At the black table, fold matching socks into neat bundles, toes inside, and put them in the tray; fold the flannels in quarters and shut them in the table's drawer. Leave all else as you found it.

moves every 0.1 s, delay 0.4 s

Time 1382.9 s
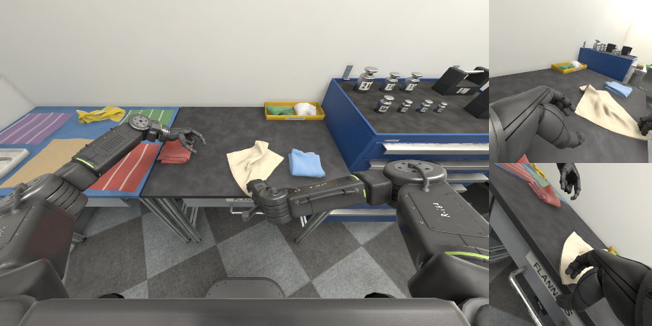C550 R508634322494598520470479593036t513515604i520564605m506564606r492534555l482533551e592578296 L455611363567564462451500413037t513485604i520436606m505436605r492466555l482467550e398577288 E500550

R502507495523498508500m500497499e510535465
R502507496522497508500i499498500e508530467
R502506497519498507500e505524473
R501505497515499506500e502518480
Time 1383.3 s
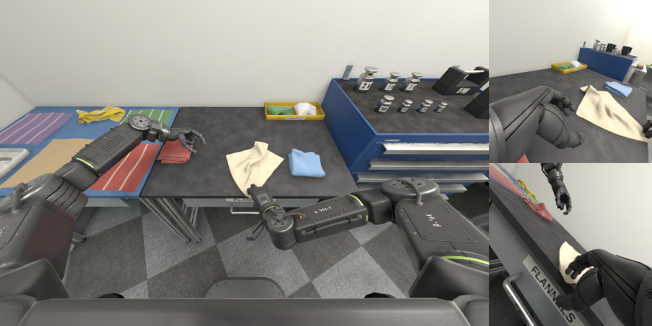C550 R508636320484587547472450582036t513515604i520564605m505565606r492534555l482533551e595589289 L456611363567564462451500413037t513485604i520436606m505436605r492466555l482467550e398577288 E500550

R501503498510499504500e500512488
Rm501498500
hold
hold
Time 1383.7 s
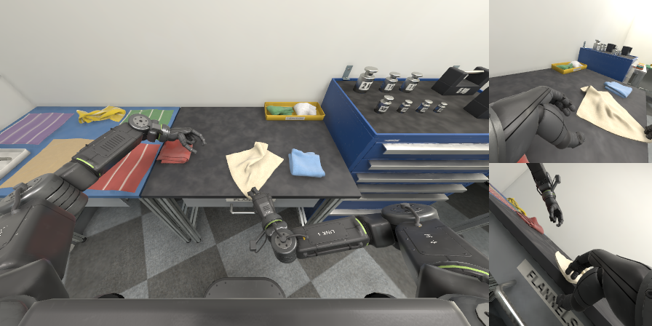C550 R508637320477574563474433570036t513515604i520563605m505563605r492534555l482533551e597597280 L455611364567564462451500413037t513485604i520436606m505436605r492466555l482467550e398577288 E500550

Ri500498500
hold
R500500499t500505500i500494500m500494500
R500499500e500502497
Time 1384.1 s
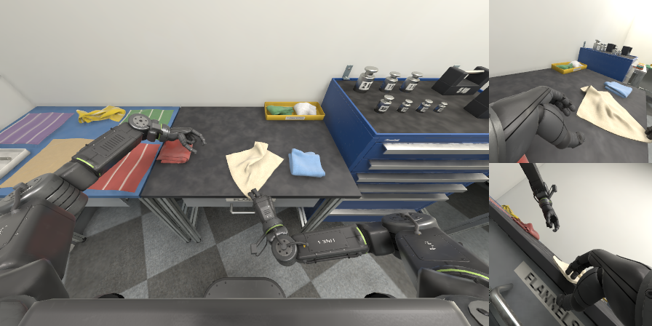C550 R508637320474569567476428565035t513515604i520563606m506563605r492534555l482533551e597598278 L456611364567564462451500413037t513485604i520436606m505436605r492466555l482467550e398577288 E500550

R499498501i500493500e500503495
R499498502t500504500i500493499m499494499e501504493
R499498502t500504500i500492499m499493499e501504493
R500498502t500504500i500492499e501505493
R500497502t500504500m500494500e501504494
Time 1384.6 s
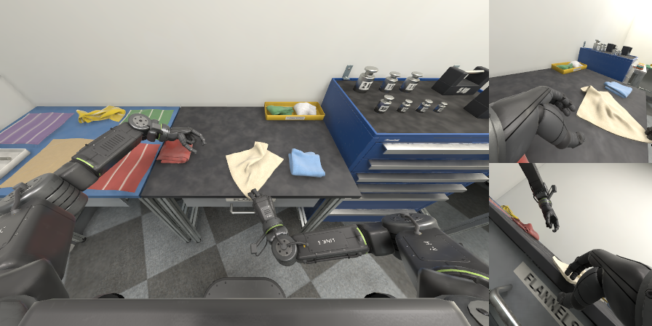C550 R508637321474569567476428565029t513519604i520561606m506561606r492534555l482533551e597599277 L455611364567564462451500413037t513485604i520436606m505436605r492466555l482467550e398577288 E500550

R500496502t500504500i500493500m500494500e501504494
R500496501t500504500i500493500m500494500e501503495
R500496500t500504500i500493499m500494499
R499496498t500504500i500492499m500494499
